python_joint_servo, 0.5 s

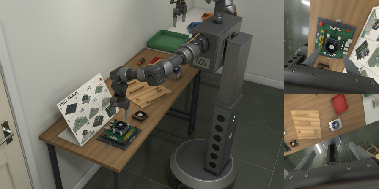R joints 154 11 -121 121 -42 46 -158, 376 -90 489, 0 0 -100, 0 -100 0, 110. L joints 86 92 -102 93 -74 -1 9, 308 668 161, 0 0 -100, 99 14 0, 75. Torso joints 855. Base. Camera -740 1876 1400, 49 -67 -56, -80 -59 1
right.servo_j([2.687, 0.200, -2.117, 2.118, -0.730, 0.794, -2.752])
right.gripper.move(0.110)
left.servo_j([1.492, 1.612, -1.777, 1.622, -1.286, -0.015, 0.154])
left.gripper.move(0.075)
torso.move(0.855)
base.move(0.000, 0.000, 0.000)

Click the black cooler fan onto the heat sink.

finish()
